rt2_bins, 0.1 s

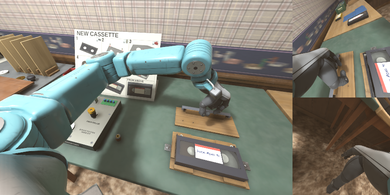R 300 -366 602, -28 0 -96, 96 0 -28, 96, tips 15 -12 123, 21 106 124, 4 106 125. L 589 89 817, -13 -8 -99, -88 47 8, 8, tips 17 -31 106, 18 -64 108, 6 -43 74. Base. Head 44 41. Camera 240 59 1137, 54 52 -66, 70 -72 0

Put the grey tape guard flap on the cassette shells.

0 128 128 128 128 128 128 0 128 128 128 128 128 128 128 128 128 131 130 128 130 131 146 233 128 128 128 128 128 128 128 128 128 128 128 128 128 128
